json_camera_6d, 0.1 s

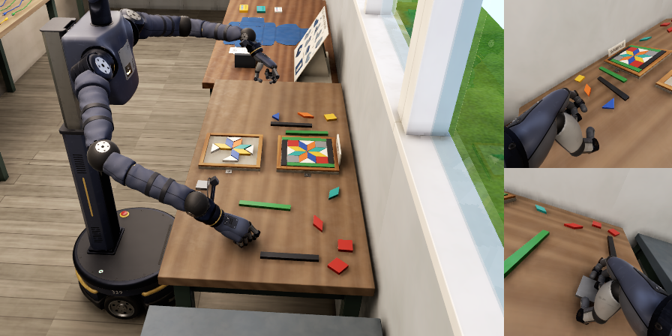R -30 217 1577, 13 58 81, 96 13 -25, 24, tips 16 19 107, 16 74 108, 6 44 74, -10 40 66, -21 39 60. L 61 -366 2204, -7 96 28, -94 -16 29, 19, tips 17 -23 106, 17 -70 108, 6 -44 74, -10 -40 66, -22 -39 59. Base. Camera 1095, 0 -81 -58
{"right": {"position": [-0.030, 0.217, 1.577], "rotation": [0.248, -0.806, 0.537, 0.960, 0.131, -0.247], "gripper": 0.024, "thumb": [0.016, 0.019, 0.107], "index": [0.016, 0.074, 0.108], "middle": [0.006, 0.044, 0.074], "ring": [-0.010, 0.040, 0.066], "little": [-0.021, 0.039, 0.060]}, "left": {"position": [0.061, -0.366, 2.204], "rotation": [-0.320, 0.244, -0.916, -0.945, -0.157, 0.288], "gripper": 0.019, "thumb": [0.017, -0.023, 0.106], "index": [0.017, -0.070, 0.108], "middle": [0.006, -0.044, 0.074], "ring": [-0.010, -0.040, 0.066], "little": [-0.022, -0.039, 0.059]}, "base": [0.000, 0.000, 0.000]}

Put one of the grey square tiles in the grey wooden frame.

{"right": {"position": [-0.030, 0.217, 1.577], "rotation": [0.248, -0.806, 0.537, 0.960, 0.131, -0.246], "gripper": 0.009, "thumb": [0.017, 0.022, 0.106], "index": [0.017, 0.071, 0.106], "middle": [0.006, 0.044, 0.072], "ring": [-0.010, 0.040, 0.063], "little": [-0.021, 0.039, 0.058]}, "left": {"position": [0.060, -0.366, 2.205], "rotation": [-0.320, 0.244, -0.916, -0.945, -0.157, 0.288], "gripper": 0.020, "thumb": [0.017, -0.023, 0.107], "index": [0.017, -0.070, 0.108], "middle": [0.006, -0.044, 0.074], "ring": [-0.010, -0.040, 0.066], "little": [-0.021, -0.039, 0.059]}, "base": [0.000, 0.000, 0.000]}
